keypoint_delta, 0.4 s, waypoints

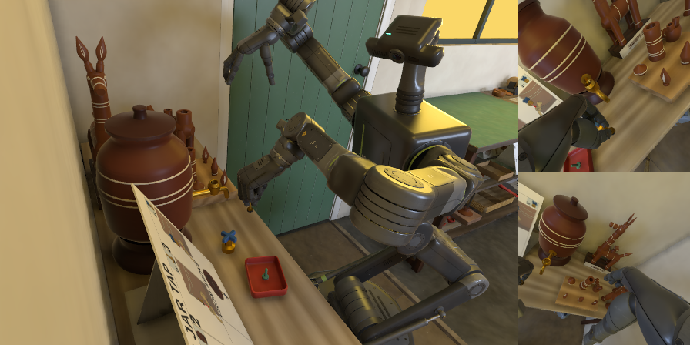R 1 255 884, 0 100 0, -98 0 -20, 96, tips 15 -12 123, 21 106 124, 4 106 125, -13 107 122, -28 104 102. L 25 499 677, 0 100 0, 97 0 23, 0, tips 15 -40 125, 16 -56 126, 6 -44 68, -10 -41 60, -21 -40 55. Camera 596, 5 52 85, 100 -9 0

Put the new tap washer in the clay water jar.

R500500500500500499500500500 L451414491501500500501500500t501493498i501507498m500500500r500500499l501500501
